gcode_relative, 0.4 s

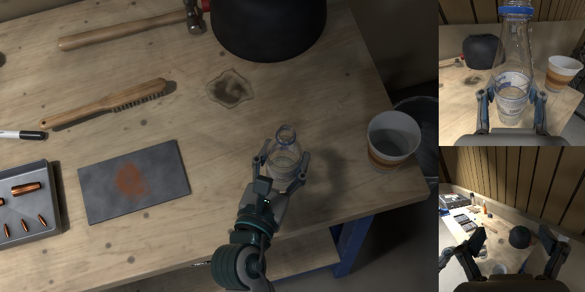R 399 -347 539, 95 31 -7, 32 -94 11, 96. L 574 -95 119, 50 -85 -15, -86 -50 -4, 55. Camera 258 172 1066, 38 -18 -91, -60 -80 -10

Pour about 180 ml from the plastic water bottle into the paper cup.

T2 G91 G1 X-4.5 Y7.7 Z-31.5 A-1.2 B1.8 C-0.1 S52.0
